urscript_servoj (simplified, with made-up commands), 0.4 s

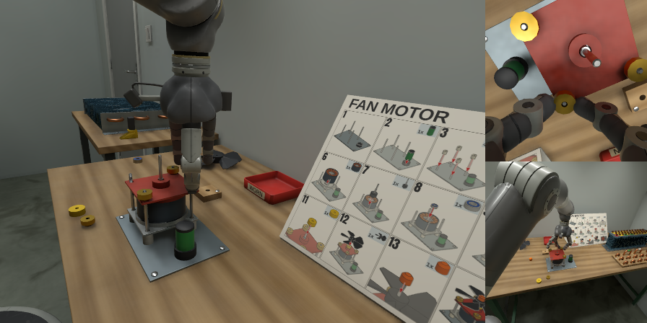R joints 71 40 35 81 -43 78 -111, 485 -456 915, 3 4 -100, 57 82 5, 18, tips 0 -23 176, 30 94 176, 0 18 178, -30 95 176. Torso joints 657. Camera 223 -852 1111, 66 67 -33, 73 -69 5
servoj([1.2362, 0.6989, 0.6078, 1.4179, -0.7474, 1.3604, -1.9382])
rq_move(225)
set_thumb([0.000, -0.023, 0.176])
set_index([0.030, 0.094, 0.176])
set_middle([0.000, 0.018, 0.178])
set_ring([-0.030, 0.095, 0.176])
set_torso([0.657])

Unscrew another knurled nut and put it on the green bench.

servoj([1.2177, 0.6840, 0.5710, 1.4316, -0.7097, 1.3311, -1.7532])
rq_move(212)
set_thumb([0.000, -0.028, 0.176])
set_middle([0.000, 0.023, 0.178])
